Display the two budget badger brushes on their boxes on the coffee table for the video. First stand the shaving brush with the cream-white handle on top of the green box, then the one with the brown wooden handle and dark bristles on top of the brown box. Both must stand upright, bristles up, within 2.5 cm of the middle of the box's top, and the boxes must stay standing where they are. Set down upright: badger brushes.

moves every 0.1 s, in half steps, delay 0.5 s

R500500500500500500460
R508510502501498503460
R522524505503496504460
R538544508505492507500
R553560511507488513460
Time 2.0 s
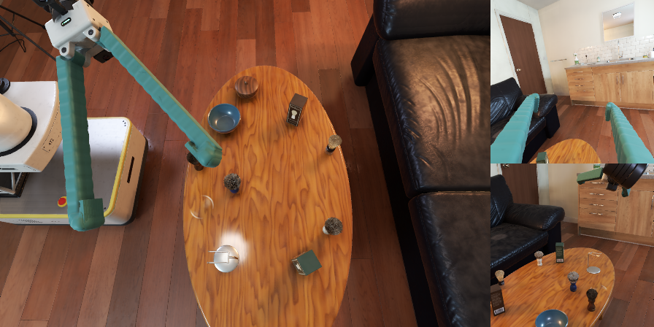C567 R463586272543524413411526463190e336461362

R563572514509484513460
R569578515511484514460
R569580515511482514460
R571580516511482514460
R570578517512482515460
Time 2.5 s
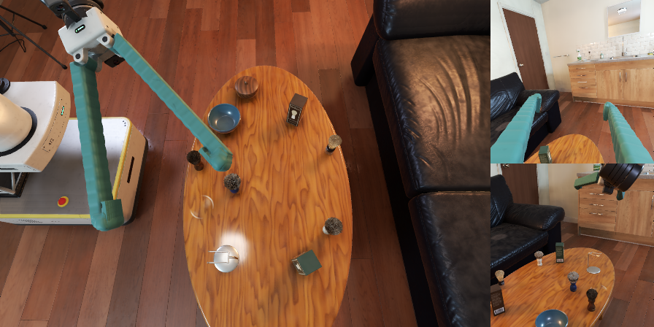C567 R469593273545527415411523461175e340463362

R570580517512482515460
R571580516511482514460
R571580516511482514460
R571580516512482515465
R569578515512480515500
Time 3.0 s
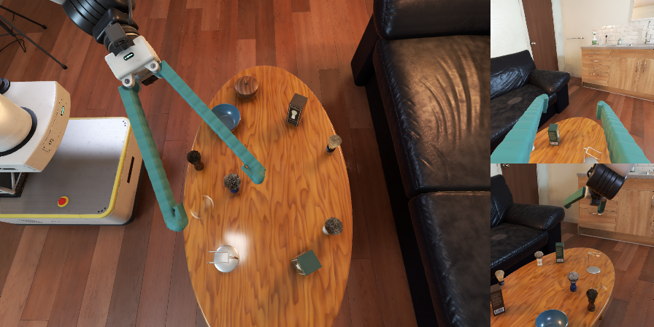C567 R485611277550539423414516452141e353469360

R569578515511480514500
R568578516511482514500
R570580517511482514500
R571578516512482513500
R570578513512482513500
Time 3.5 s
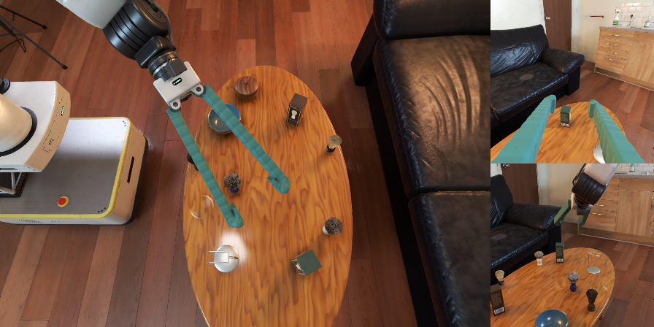C567 R505635281553554435420507441092e368476356

R570578513512482513500
R571580511512484513500
R570580508510484512500
R567578505508484511500
R563576500507486508500
